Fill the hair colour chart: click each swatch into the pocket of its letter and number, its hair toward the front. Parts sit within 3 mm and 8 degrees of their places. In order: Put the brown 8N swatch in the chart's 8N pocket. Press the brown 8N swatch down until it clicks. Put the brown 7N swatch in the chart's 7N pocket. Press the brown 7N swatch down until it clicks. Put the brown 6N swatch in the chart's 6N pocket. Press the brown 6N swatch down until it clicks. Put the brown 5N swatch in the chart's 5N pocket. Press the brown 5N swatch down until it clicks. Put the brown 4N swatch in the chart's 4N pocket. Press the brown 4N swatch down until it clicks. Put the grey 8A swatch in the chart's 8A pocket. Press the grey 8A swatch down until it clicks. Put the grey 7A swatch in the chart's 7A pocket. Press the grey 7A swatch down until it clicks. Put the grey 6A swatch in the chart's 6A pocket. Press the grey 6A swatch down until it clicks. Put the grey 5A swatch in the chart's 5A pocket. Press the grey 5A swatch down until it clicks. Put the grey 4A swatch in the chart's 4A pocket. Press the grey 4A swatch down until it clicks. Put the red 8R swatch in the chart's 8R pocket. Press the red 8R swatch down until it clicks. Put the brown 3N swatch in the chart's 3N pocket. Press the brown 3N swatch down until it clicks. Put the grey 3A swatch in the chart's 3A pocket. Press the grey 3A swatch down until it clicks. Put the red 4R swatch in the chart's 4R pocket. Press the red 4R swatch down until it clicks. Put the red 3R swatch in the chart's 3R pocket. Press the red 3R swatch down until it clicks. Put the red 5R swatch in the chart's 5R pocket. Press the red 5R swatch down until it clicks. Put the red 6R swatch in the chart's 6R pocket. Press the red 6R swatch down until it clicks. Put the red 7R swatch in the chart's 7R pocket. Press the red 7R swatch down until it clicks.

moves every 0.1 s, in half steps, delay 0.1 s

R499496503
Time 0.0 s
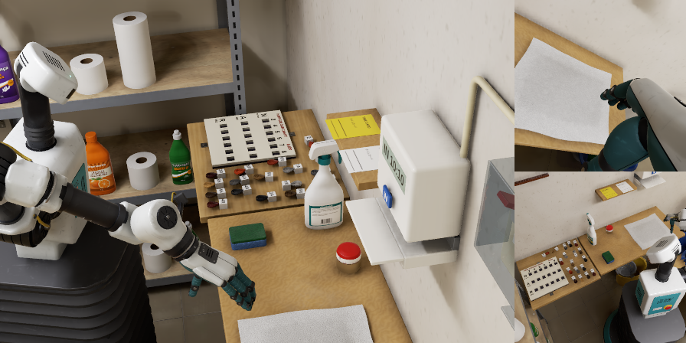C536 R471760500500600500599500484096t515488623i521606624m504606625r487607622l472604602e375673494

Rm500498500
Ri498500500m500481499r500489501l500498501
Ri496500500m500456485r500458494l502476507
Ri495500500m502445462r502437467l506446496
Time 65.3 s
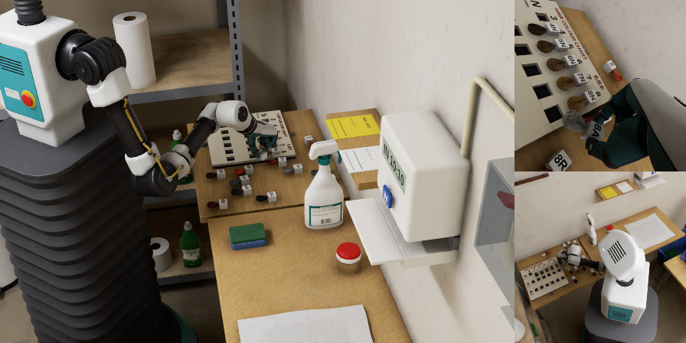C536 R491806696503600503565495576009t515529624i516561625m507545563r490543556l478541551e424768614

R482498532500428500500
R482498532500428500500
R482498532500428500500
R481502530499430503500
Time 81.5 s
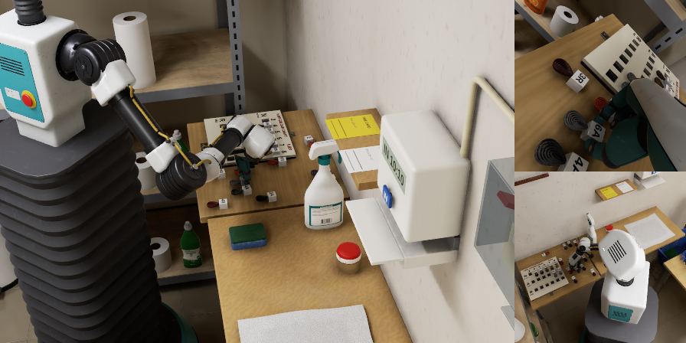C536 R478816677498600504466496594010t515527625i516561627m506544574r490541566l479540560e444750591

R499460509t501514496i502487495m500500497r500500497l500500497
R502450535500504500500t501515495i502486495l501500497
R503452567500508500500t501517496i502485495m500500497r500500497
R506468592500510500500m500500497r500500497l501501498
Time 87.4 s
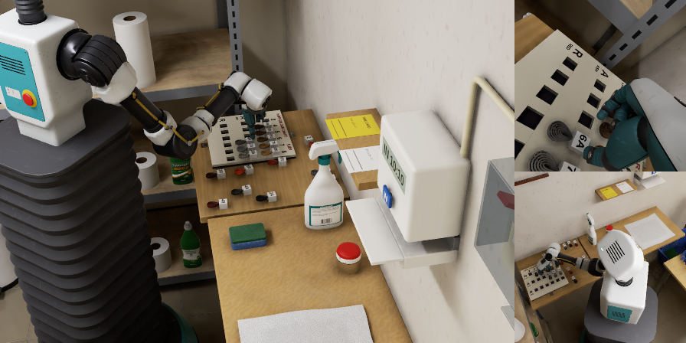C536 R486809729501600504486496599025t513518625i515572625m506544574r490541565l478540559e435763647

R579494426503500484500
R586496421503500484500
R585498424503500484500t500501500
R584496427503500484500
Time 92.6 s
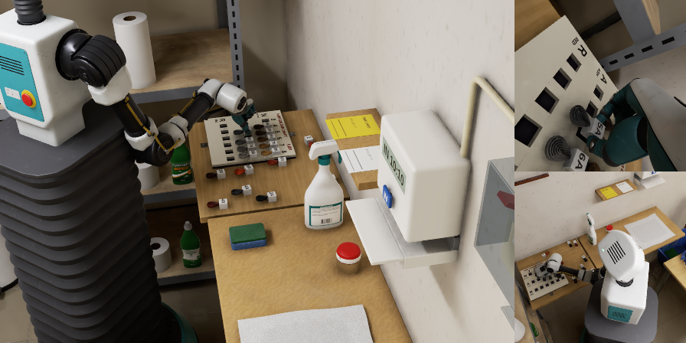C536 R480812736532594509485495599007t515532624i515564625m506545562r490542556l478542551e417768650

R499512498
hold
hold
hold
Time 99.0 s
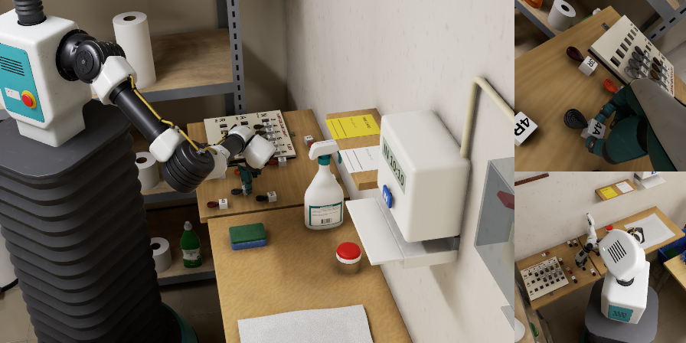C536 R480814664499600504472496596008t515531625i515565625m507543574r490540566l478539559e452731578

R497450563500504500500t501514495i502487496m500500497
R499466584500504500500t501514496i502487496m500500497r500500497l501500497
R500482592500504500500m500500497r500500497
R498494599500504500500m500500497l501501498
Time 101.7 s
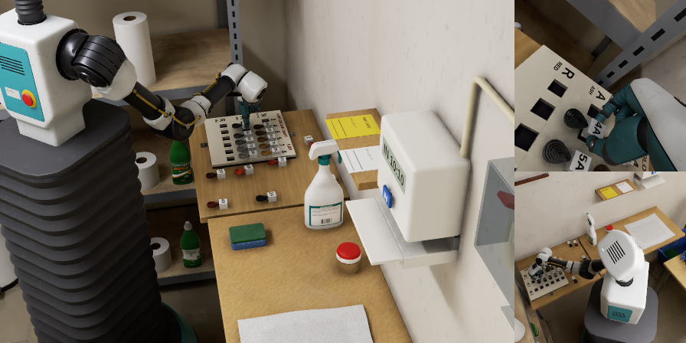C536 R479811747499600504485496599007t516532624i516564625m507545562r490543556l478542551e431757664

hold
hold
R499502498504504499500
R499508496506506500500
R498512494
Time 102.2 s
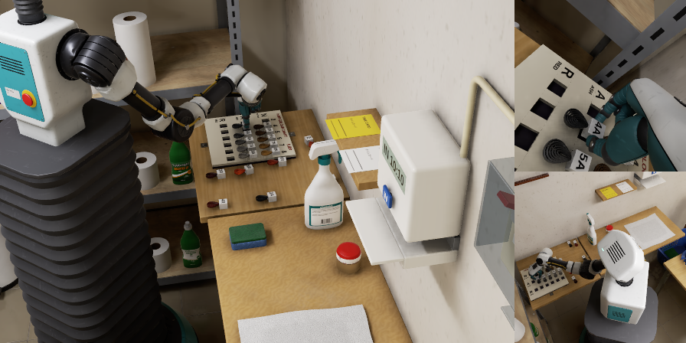C536 R479812746499600506488494599007t516532624i516564625m507545562r490543556l478542551e431758663

R497510499
R497506499
hold
hold
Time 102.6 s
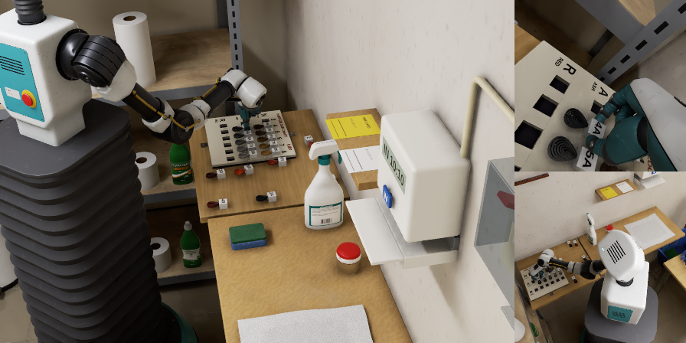C536 R479814746499600507488493599007t516532624i516564625m507545562r490543556l478542551e431758662

R498496501t501510497i501490497
Rt500503499i500497499
Rt500499500i500501500
Rt500497500i500503500
Rt500496500i500504500
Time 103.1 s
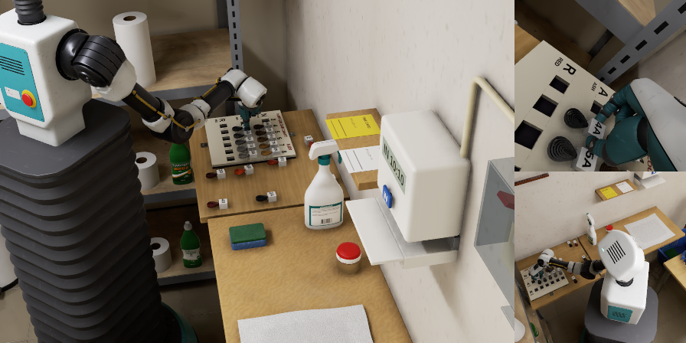C536 R479814746499600507488493599010t516531624i516566625m507545562r490543556l478542551e431758662

R498492501
R497474499t500497500i500501500
R496458501t500497500i500499500
R492466520497498499500t500496500i500499500m500499504r500499502l500499501
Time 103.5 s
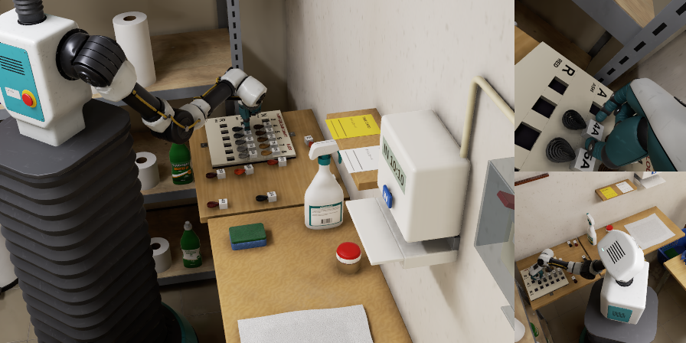C536 R479811746499600507488493599014t516528624i516569625m507545562r490543556l478542551e431759662

R491486539i500500501m500499506r500498506l501498505
R492504535496496500500i500501500r500499504l500499503
R495514515m500500506r500497504l501498505
R496528500m500500506r500498504l501499504
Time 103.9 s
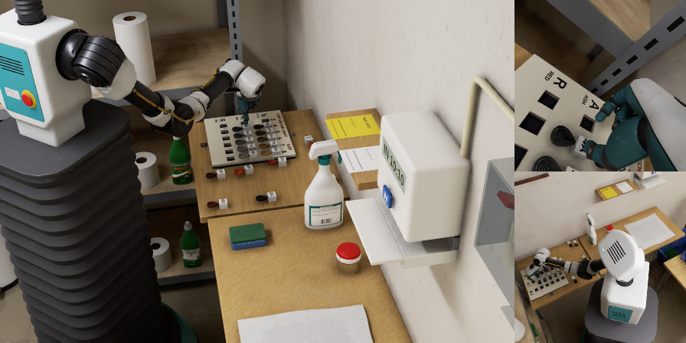C536 R478810752499600504486496599017t516524624i516568625m507544568r490541560l478540554e431754669

R497538491i499501500l501499504
R493538488t498501500
Rt497499501r500501501
Rt497497502r500501501l500500501
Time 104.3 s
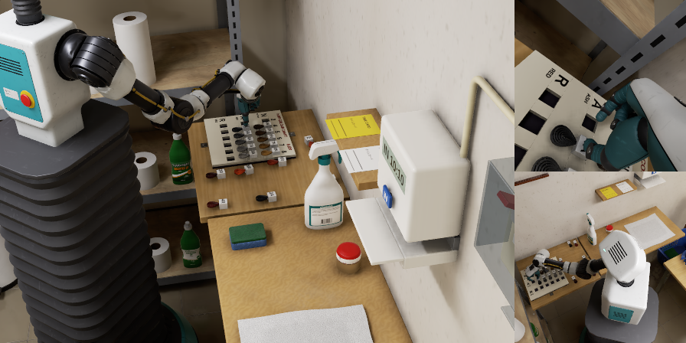C536 R478811751500600505486495599014t516527623i515570625m507544573r490539564l479539559e431754669

Rt497496502r500501501
R494534496t497495502
R495522498t496491502i500503500m499500501r500500501
R496498501t496490502
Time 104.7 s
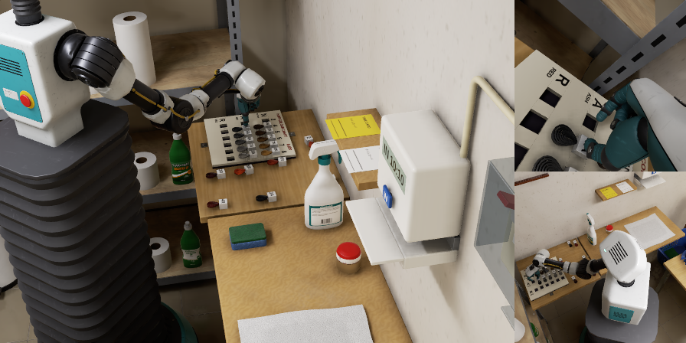C536 R479811751500600504486496599015t516527623i515570625m507544573r490540565l479539559e431754670

R497484497501498502500t497489502
R499478481t498490501
R500480453502496499500t501499500
R499488422502494499500t502504499
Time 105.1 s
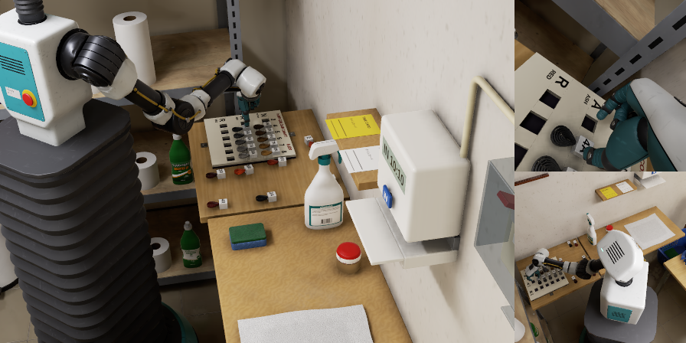C536 R479809750499600503485496599027t513516625i515573625m506544574r490540566l479539560e431757665

R499494398502492499500
R502496389500490500500
R504498388500490500500
R504498388501490502500
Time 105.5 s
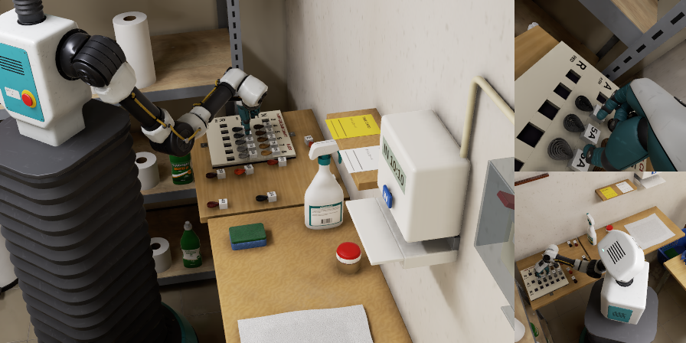C536 R479808729500600504479496598023t515520624i515573625m506544574r490540566l479539560e433764644

R503498386499490503500
R504496388498490501500
R503498386500490500500
R503500386500490500500
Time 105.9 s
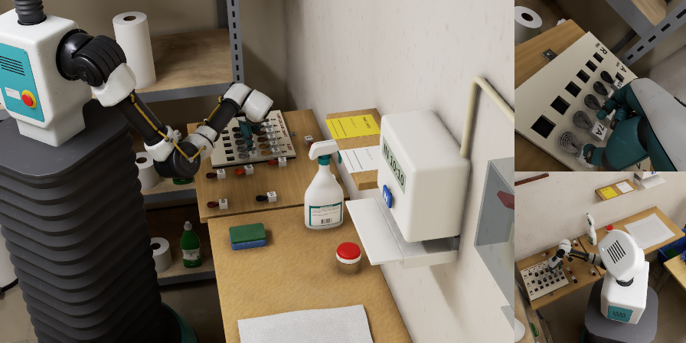C536 R480808706499600504473496596023t515521624i515573625m506544574r490540566l479539560e439763618

R502506408498492501500
R500514447
R499516479501498502500
hold
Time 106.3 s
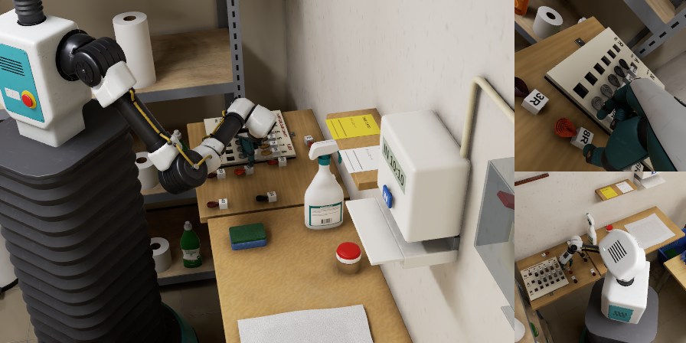C536 R481810690499600504468496595023t515521624i515573625m506544574r490540566l479539560e443757604

hold
hold
hold
R498512501t500504500i500496500
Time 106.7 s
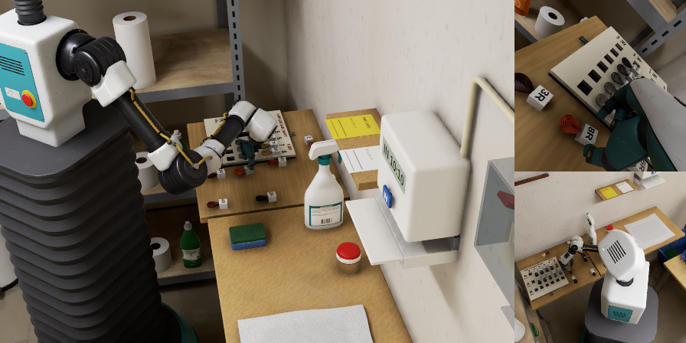C536 R481811690498600504468495595023t515521624i515573625m506544574r490540566l479539560e443757604

R499526503497500499500
R499526503t500504500i500496500
R499516503t500504500i500496500
Rt500504500i500496500
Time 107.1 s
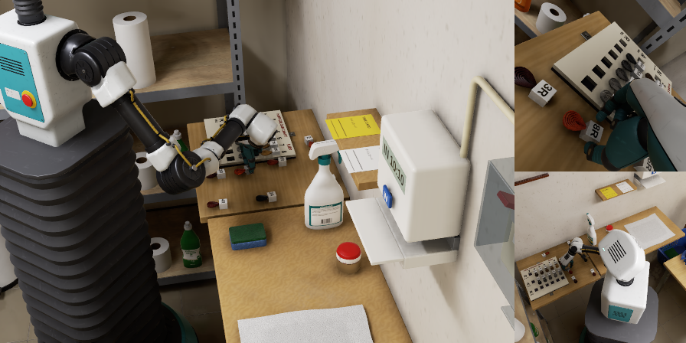C536 R481816690499600503468496595017t515524624i515569625m506544574r490540566l479539560e441759607

Rt500504500i500496500
Rt500504500i500496500
R498494501t500504500i500495500
R498480501t500504500i500495500
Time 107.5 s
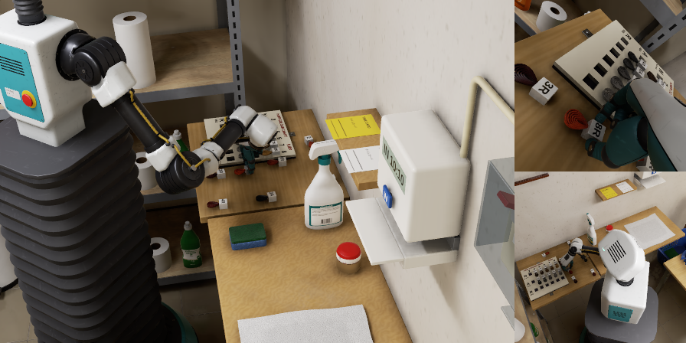C536 R481816690499600503468496595010t515529624i516565625m506544574r490540566l479539560e441759607

R495464504t500502499i500498499
R483452517500506500500t501507498i501493498m500500498r500500498l500500499
R467450531500512500500t501513496i502488496m500500497r500500497l501500497
R455464544500516500500t501514496i502487496
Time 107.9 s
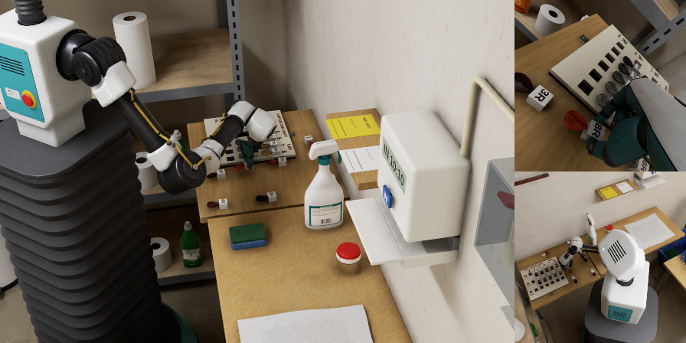C536 R479809692499600503471496595009t515530624i516563625m506544573r490540565l479539559e441759605

R450484548500518500500t501515496i502487496m500500497r500500497l501501497
R448502551502518499500m500500497r500500497l501500497
R453512545502516499500m500500497
R469520531500510500500m500500497r500500497l500500498
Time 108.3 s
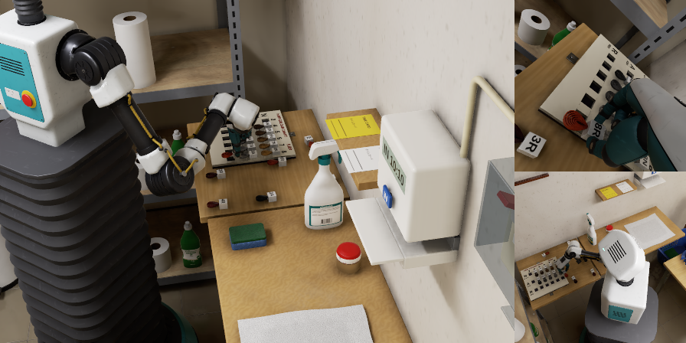C536 R470807701499600504482496598008t515531624i516563625m506544569r490540561l479540555e428767614

R486522514
R497514503500502500500t502513496m500500497r500501497l500500498
hold
Rm500500497l500501498
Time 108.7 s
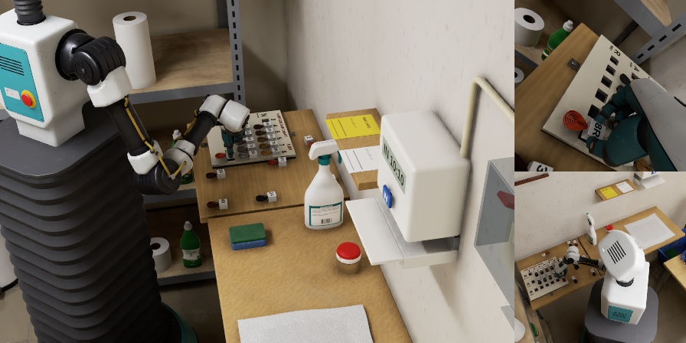C536 R467811704499600504486496599008t515531624i516563625m506544566r491540558l479540553e424769616

hold
Rm500501498r499501499
R498502501500500504500
R501508502498498511500
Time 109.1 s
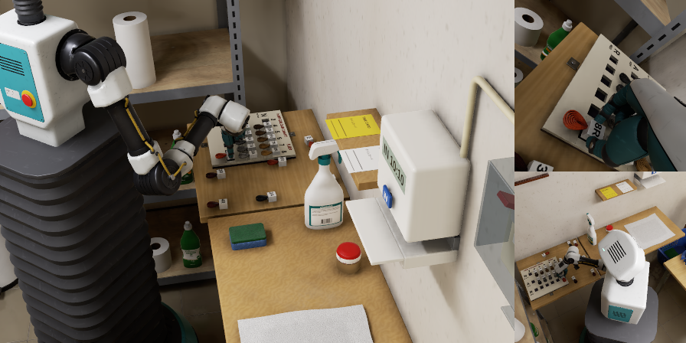C536 R467811704499600504486496599008t515531624i516563625m506545563r490541557l479541552e425769616

R503512503499498513500r500502499l500501499
R503514503
R501510502
hold
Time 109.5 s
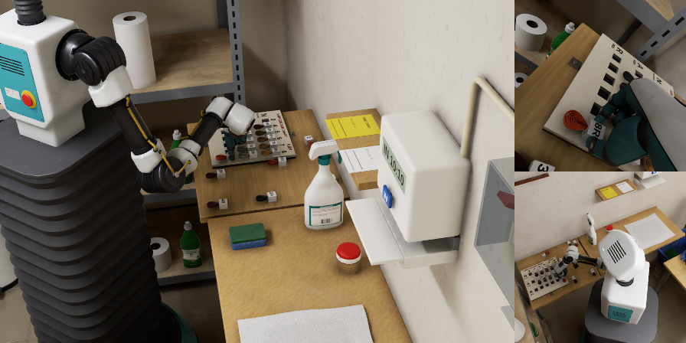C536 R467814704492600503485496599008t516531624i516563625m506545563r490543556l478542551e427768618

hold
R497500499t501510497i501490497
Rt500503499i500496499
Rt500499500i500501500
Rt500497500i500503500
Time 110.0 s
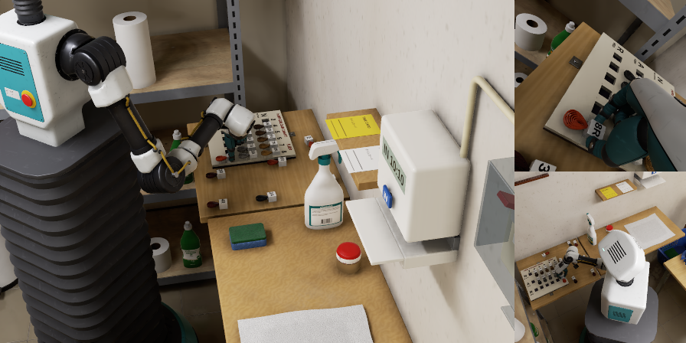C536 R467814704493600504485495599009t515530624i516563625m506545563r490543556l478542551e427768617

Rt500495500i500505500
R500494500
R498474501t500496500
R497456503501500497500m500499503r500498502l500499502
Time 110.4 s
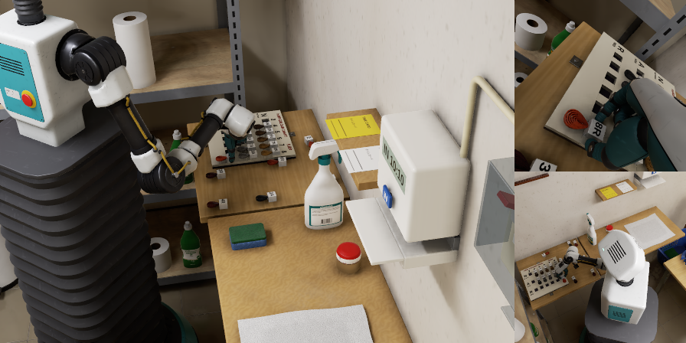C536 R467814704492600503486496599016t515526624i516568625m506545563r490543556l478542551e427768617

R493464522500500494500m500499506r500499504l500499503
R489486540499502492500i500501500r500497504l501498506
R490504536501500491500r500499506l500500504
R494514517502500493500m500500502r500499503l500500502
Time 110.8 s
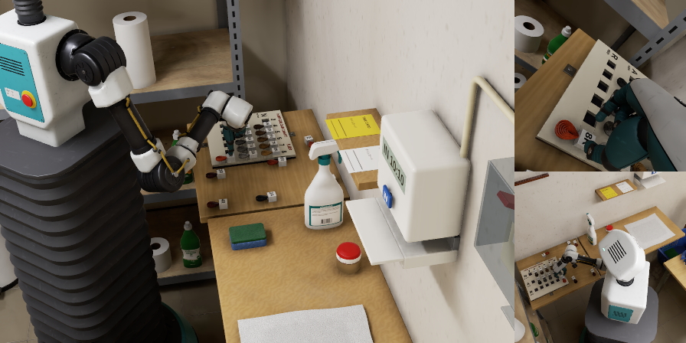C536 R466809709497600504486496599017t515524624i516569625m506544569r490541560l478540555e424769623

R497526499500500496500m500500502r500500502l500500502
R497530492m500500502r500500502
R497528492t499500501m500500502
Rm500500502r500500502l501500502
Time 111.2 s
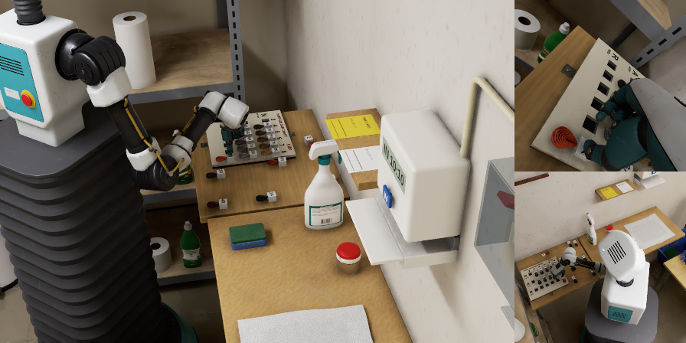C536 R466811709500600504486496599015t516527623i516570625m506544571r490540564l478540557e422770623

Rt498496502m500500502r500500502
R497524499t498495502m500500502
Rt498494502m500500502l500499501
R497514499t498500501i499495500
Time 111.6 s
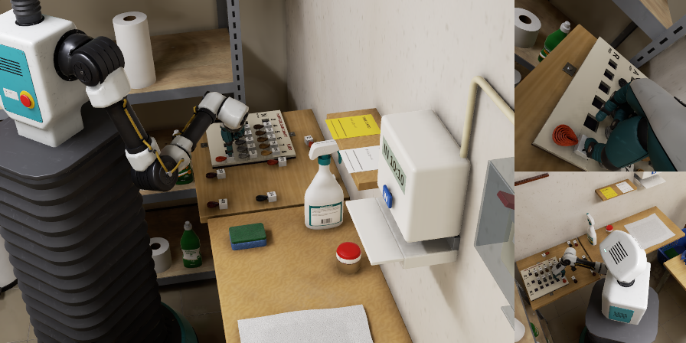C536 R466811709500600504486496599015t516527623i516570625m506544573r490540566l479540559e422770624

R497496503t499501501
R506484500502500499500t499502501i499495500
R521478494502502495500t500503500i501494500
R545480477503504490500t500505500i501494500
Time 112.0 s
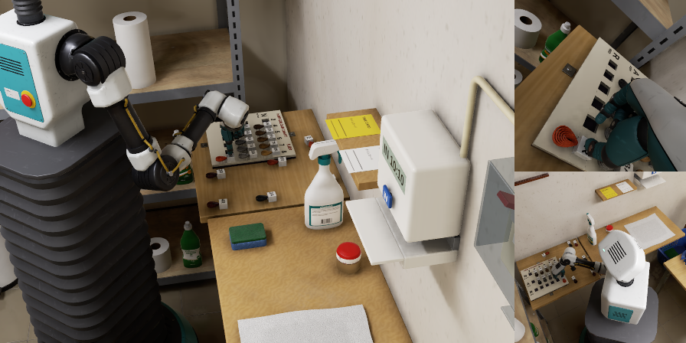C536 R467810709500600504486496599011t515529625i515565626m506544574r490540566l478539560e424769622

R570488464503506486500t500505500i501494500
R587494453503508484500t500504500i501494500
R593498453502508482500t500505500i501494500
R593498453502508482500t500505500i501494500
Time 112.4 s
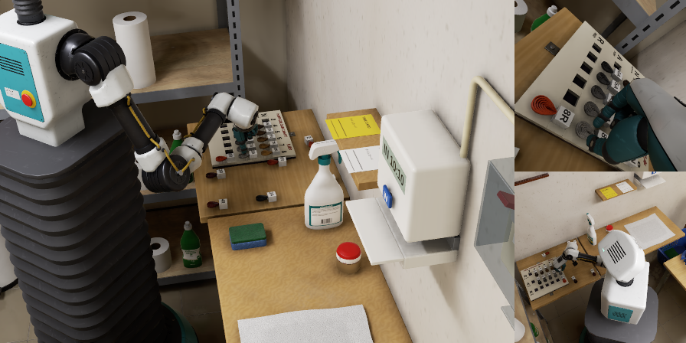C536 R482808702509599505490496599002t515534624i516557626m506544574r490540566l479539560e435764613

R593498453501508480500t500505500i500494500
R593498453501508480500t500505500
R592498454501508480500t500505500
R593498453499508481500t500503499i501496499
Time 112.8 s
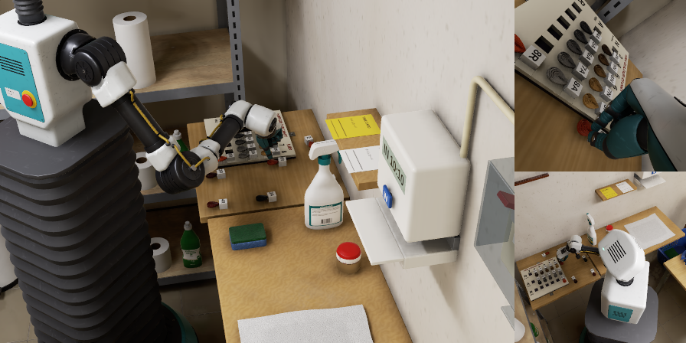C536 R502808692522597505495496600000t515539625i517551626m506544574r490540566l479539560e444757605

R593498453499508481500t500505498i501495498m500500498r500500498l500501498
R593498453499508481500t500505498m500500497r500500497
R593498453499508481500m500500497l501500497
R593496453499508481500m500500497r500500497l501500498
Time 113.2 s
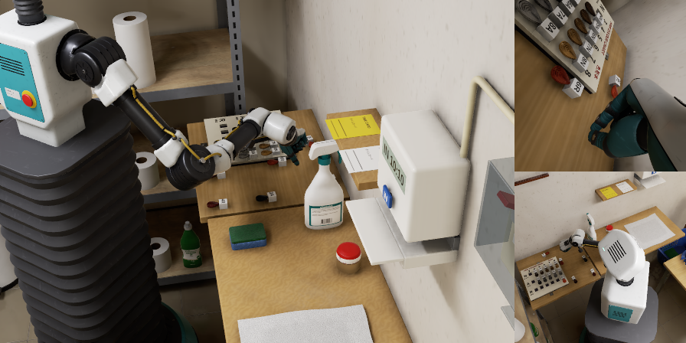C536 R522808682535594504500496600000t515540624i517551625m506544572r490540564l478540558e450751603

R592498454499508481500r500501498l500500498
R577500461500508483500m500500498l500501498
R549502476500506487500r500501499
R522502490i501496499m500500499
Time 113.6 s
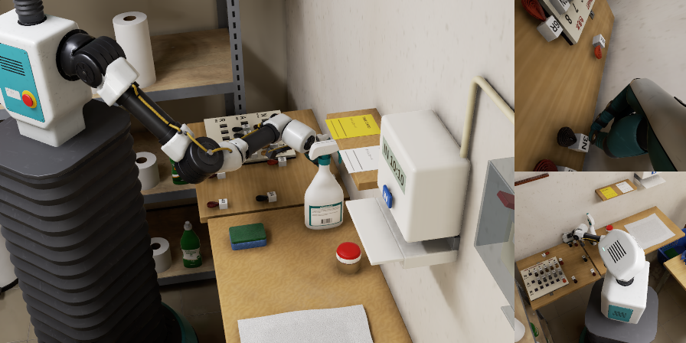C536 R540809674545589502505496600000t515540624i517551625m506544569r490541561l479540555e454748605

hold
R498498501
hold
hold
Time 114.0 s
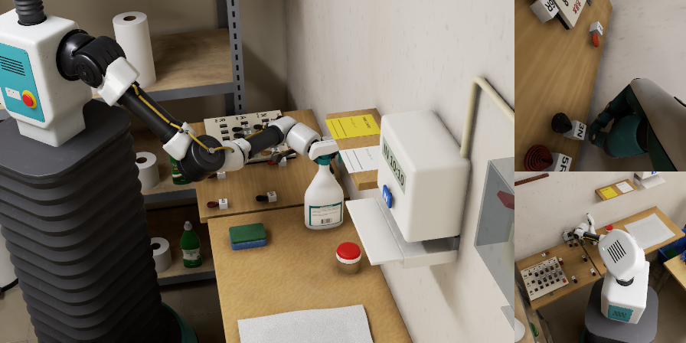C536 R542809673547588501505496600000t515540624i517551626m506544568r490541561l479540555e454748606

R499510498
R499520496t500504498
R499520496499502498500
R497512499
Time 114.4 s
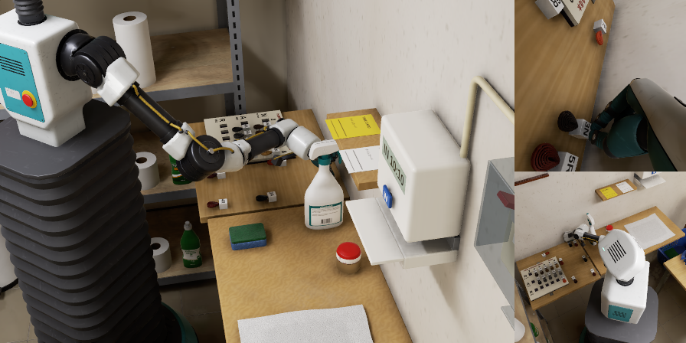C536 R542813672547588501506496600000t515540624i517551626m506544568r490541561l479540555e454750608

R494504507
R488502513t500504499
R483500523i500497499
R481500530t500504499
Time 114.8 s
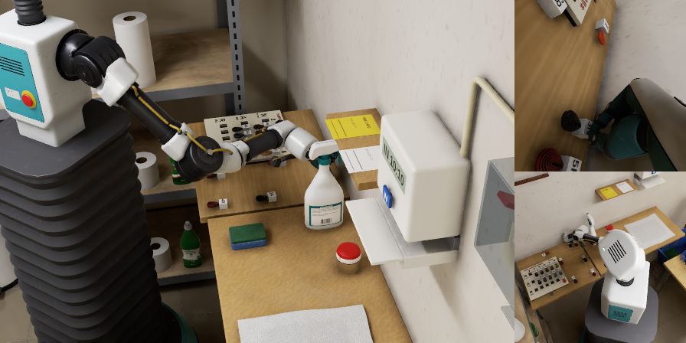C536 R541813674548588501506496600000t515539624i517550625m506544568r490541561l479540555e453751609

R481502535
R479500535t502510497i502491497
R481500528t503515495i503485494m500500498r499501498l500500499
R485498523m500500497r499500497l500501498
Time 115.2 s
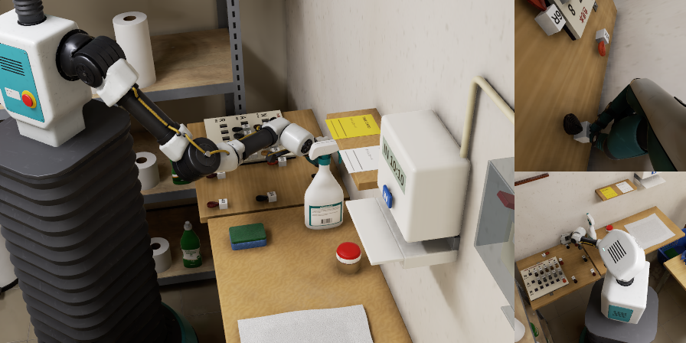C536 R538813680548588500506496600000t513539624i517549625m506544568r490541561l479540555e451754613

R490488512t503515495r500501497
R494476507t504515495m500500497r500501497l500501498
R498476501t504514496i502489496m500501498l500500498
Rt504513496
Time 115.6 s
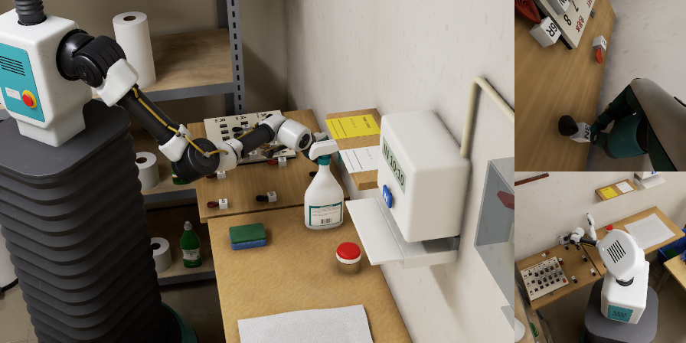C536 R537810682548588500506496600000t513540624i517549625m506544564r490542557l478542552e451754612

Rt503510497i501492497
Rt502505499i500499500m500499503r500499502l501499502
Ri500498500m500499505r500499505l501499504
Rm500499506r500499506l501499505
Rt503511497i502491497m500500501r500500501l500500501
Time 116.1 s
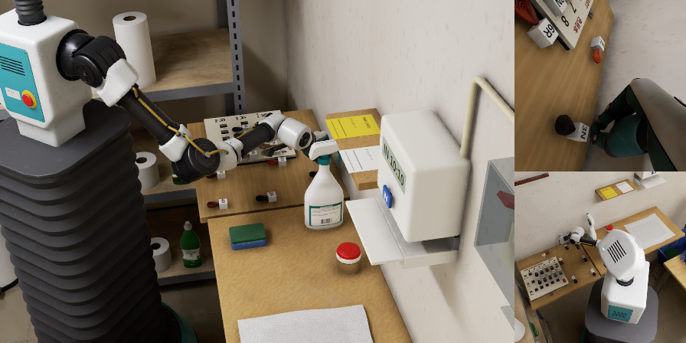C536 R537810682548588500506496600000t513540625i517551625m506544568r490541560l479540554e451754612

R498496501499498503500t502509497i501492497
R498496501500494504500t502497499i500503500m500500501r500499500l501500500
R500496500500490504500t502484500i498518501m500500505r500500502l500500502
R499498498500486506500t502481500i498527502m500500506r500500502
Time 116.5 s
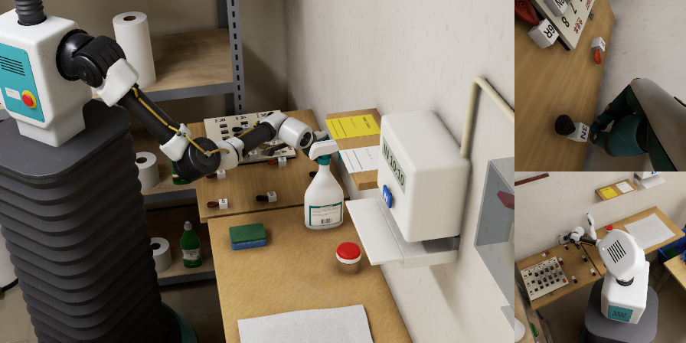C536 R537810682546589501504497600000t513538624i517550625m506544569r490541561l479540555e452752612

R500498496501482508500i498520499r500500502l500500502
R500498496500482511500r500500502l500500502
R502498495500480511500r500500502
R501498497500480511500r500500502
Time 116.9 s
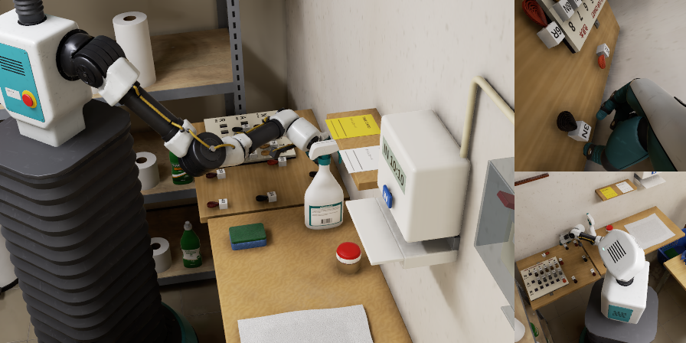C536 R538811681540591506492497600023t515521624i515573625m506544574r490541564l478540558e457749614

R500498496500482511500
R499496498498486507500l501499501
R497496499500492504500t500501500r500499501
R496496501
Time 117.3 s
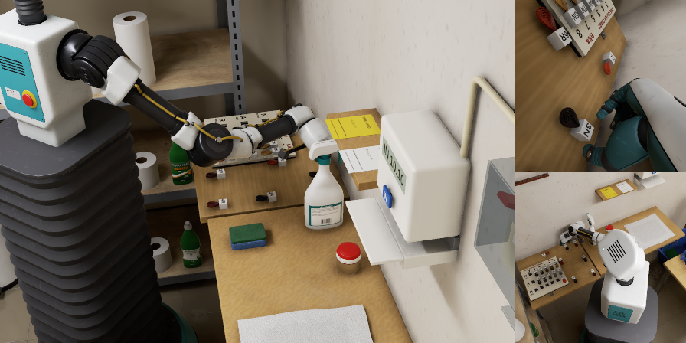C536 R538811681533594510480496598023t515520624i515573625m506544574r490541565l478540559e460746618

hold
hold
hold
R496510501t500505500i500497500
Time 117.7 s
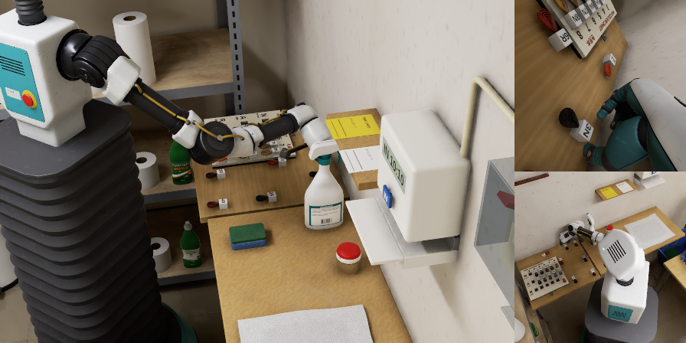C536 R538811681533594511480496598023t515521624i515573625m506544574r490540566l479539559e460746619

R496524501
R496524501t500505500i500497500
R498514501t500505500i500497500
Rt500504500i500497500
